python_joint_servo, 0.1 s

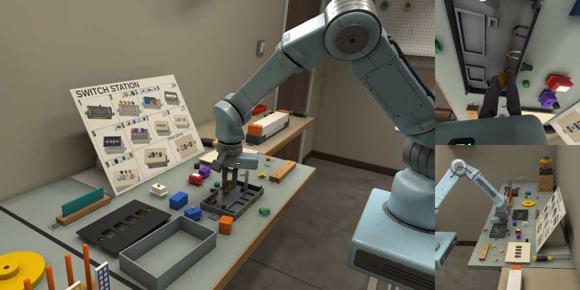R joints -52 44 -39 106 26 51 43, 512 215 41, 0 0 -100, 91 42 0, 13. Torso joints 525. Camera 125 903 437, 49 -80 -34, -84 -54 5
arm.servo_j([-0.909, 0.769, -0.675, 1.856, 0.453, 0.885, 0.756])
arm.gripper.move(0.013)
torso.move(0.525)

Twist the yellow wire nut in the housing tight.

arm.servo_j([-0.988, 0.824, -0.812, 1.862, 0.561, 0.959, 1.104])
arm.gripper.move(0.011)
